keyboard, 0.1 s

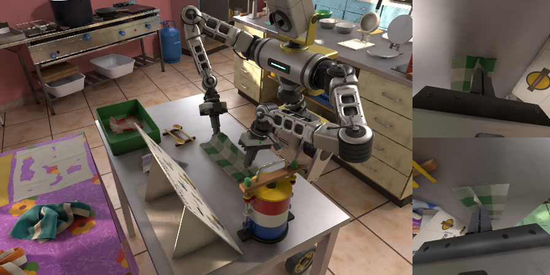R 19 698 1090, 12 80 -59, 86 21 46, 2. L 125 696 869, -27 96 -4, -86 -26 -44, 2. Base. Camera 757, -2 56 83, 100 4 0

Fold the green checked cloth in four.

R> d4 f6 w2 k1 x2 L> d4 f6 w3 j1 x2
